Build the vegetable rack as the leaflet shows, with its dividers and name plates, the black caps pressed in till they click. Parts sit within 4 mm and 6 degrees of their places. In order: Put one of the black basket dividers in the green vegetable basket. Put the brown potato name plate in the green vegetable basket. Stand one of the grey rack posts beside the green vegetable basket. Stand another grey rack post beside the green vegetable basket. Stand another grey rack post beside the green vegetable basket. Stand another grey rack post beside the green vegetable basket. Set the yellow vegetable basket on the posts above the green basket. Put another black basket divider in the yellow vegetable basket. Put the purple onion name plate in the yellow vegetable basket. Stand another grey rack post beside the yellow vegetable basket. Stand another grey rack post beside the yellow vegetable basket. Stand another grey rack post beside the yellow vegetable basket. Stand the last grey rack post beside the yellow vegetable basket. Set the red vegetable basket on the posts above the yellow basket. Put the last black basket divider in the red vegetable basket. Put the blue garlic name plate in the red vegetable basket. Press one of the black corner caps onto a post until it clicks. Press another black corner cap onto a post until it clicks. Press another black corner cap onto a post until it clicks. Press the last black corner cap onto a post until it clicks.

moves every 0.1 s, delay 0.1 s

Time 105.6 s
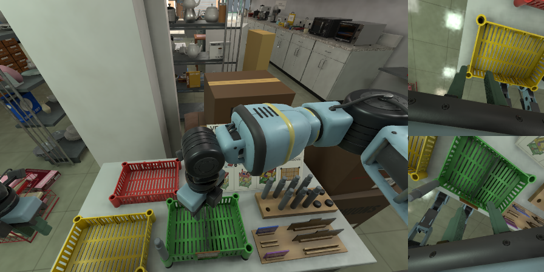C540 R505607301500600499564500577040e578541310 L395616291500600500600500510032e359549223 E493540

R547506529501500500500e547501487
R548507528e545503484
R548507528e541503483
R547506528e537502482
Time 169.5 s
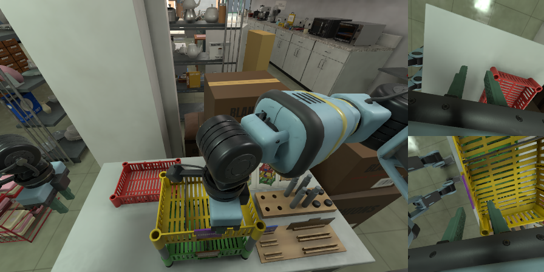C540 R516592290501600500500500600040e594539306 L401617311500600500483500599032e364553242 E493540

R548507524500513500500e553505477
R547508524500513500500e549504474
R547509523500512500500e545505471
R547512523500512500500
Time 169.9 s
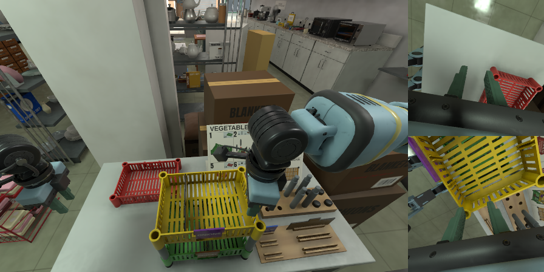C540 R534595299500600500517500599040e611541298 L401616310500600500483500599032e364552242 E493540

R546514523500512500500
R545517523500512500500
R545518522500512500500
R545519522501511499500
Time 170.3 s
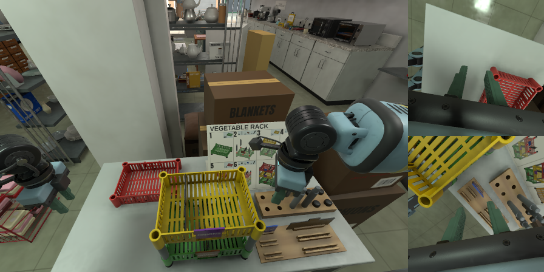C540 R556602310500600499536501593040e630546282 L401617311500600500483500599032e364553242 E493540

R545519522501511499500
R544519523500512500500e516502478
R544520522500512500500
R542522521501511500500
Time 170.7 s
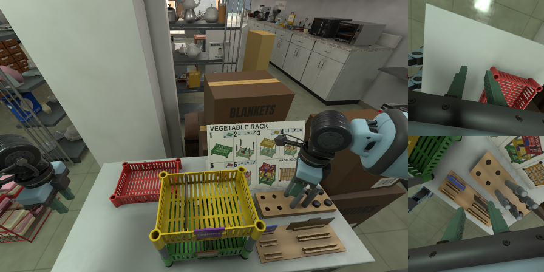C540 R575611320500600499552501586040e637548273 L401617311500600500483500599032e364552242 E493540

R538524519500510500500
R527522514500507500500
R516519508501504500500
R506511503
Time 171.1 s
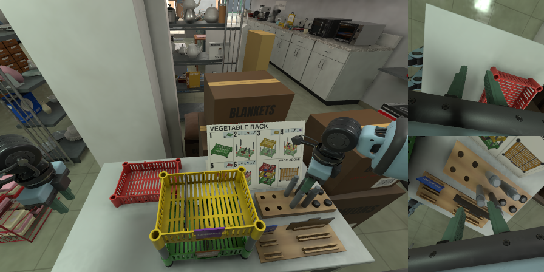C540 R588619327499600499562501579040e638550270 L401617311500600500483500599032e364553243 E493540

hold
hold
hold
hold
R500509500499501500500
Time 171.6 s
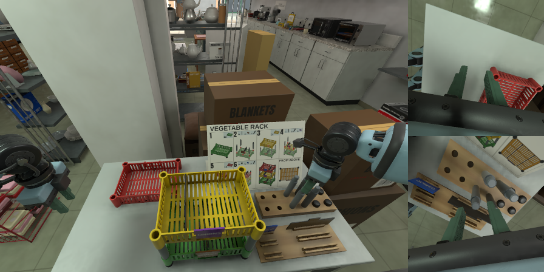C540 R590622327500600500563500578040e639551269 L401617311500600500483500599032e364553243 E493540

R500519500
R500529500
R500533500500500499500
R501530500
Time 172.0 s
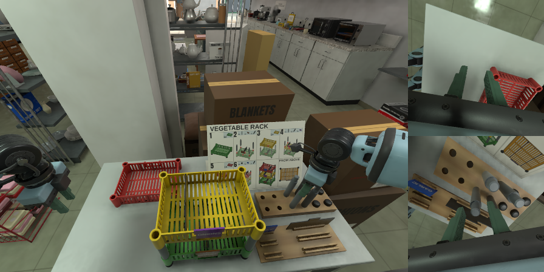C540 R590629327499600499563501578040e638553271 L401617311500600500483500599032e364553243 E493540

R500522500e497504505
R500511500
hold
hold
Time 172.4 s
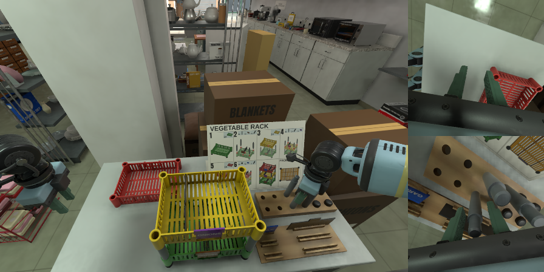C540 R590639327500600499563500578040e636555273 L401616310500600500483500599032e364552242 E493540

R500500500
R500501500500500500460
hold
R500500500
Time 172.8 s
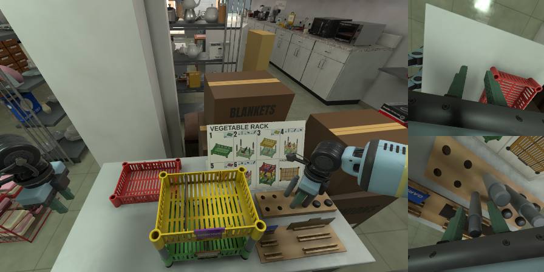C540 R590639327500600499563500578028e636555273 L401616310500600500483500599032e364552242 E493540

hold
R500498500
R500488500
R499475500
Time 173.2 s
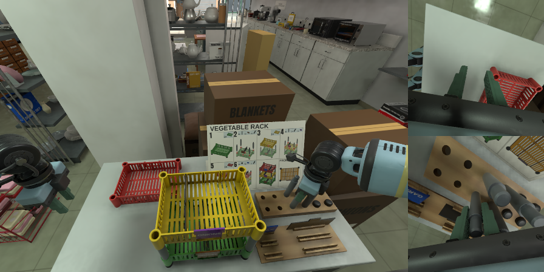C540 R590638327500600499563500578021e636555273 L401616310500600500483500599032e364552242 E493540

R492462497
R483454494
R474453490
R468457487
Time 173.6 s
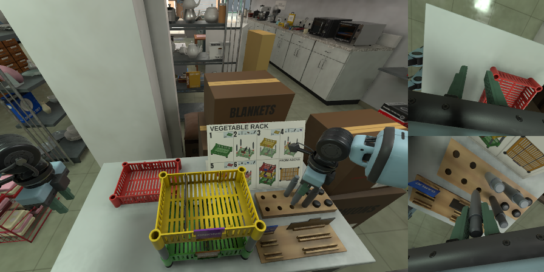C540 R586624326500600500563500578021e637551271 L401616310500600500483500599032e364552242 E493540

R464459486e492487513
R462460486e490485516
R461461486
R461462486
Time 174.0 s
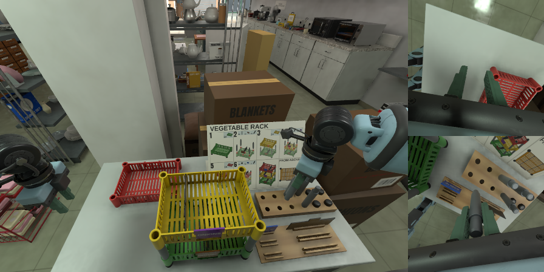C540 R570603319501600500563500577021e633544278 L401616311500600500483500599032e364553242 E493540

R461460486500500501500
R462460485
R462461485
R460463485e470477524
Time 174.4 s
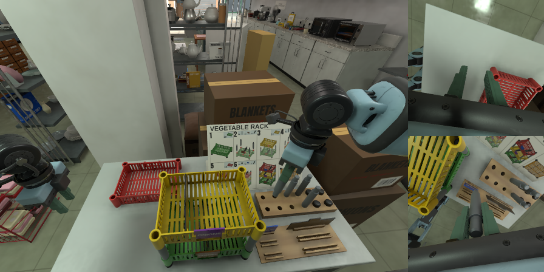C540 R555588314500600500563500577021e627540285 L401616310500600500483500599032e364552242 E493540

R456469484e467476524
R453476482
R450485481
R448493481
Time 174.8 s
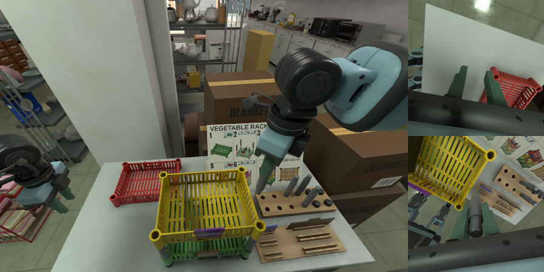C540 R537575307500600500564500577021e612530296 L401617311500600500483500599032e364553242 E493540

R446498481
R446499480e448488517
R447499480
R447499480500501501500
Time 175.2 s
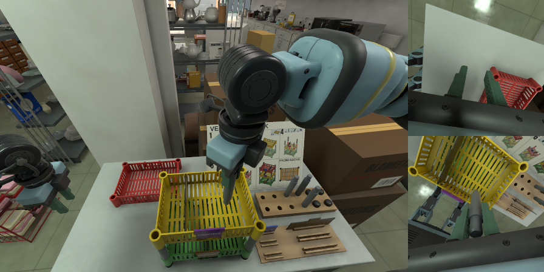C540 R511573297500600500564500577021e585524306 L401617311500600500483500599032e364552242 E493540

R447501480
R447500480
R448502480500500500500
R451505482e449496495
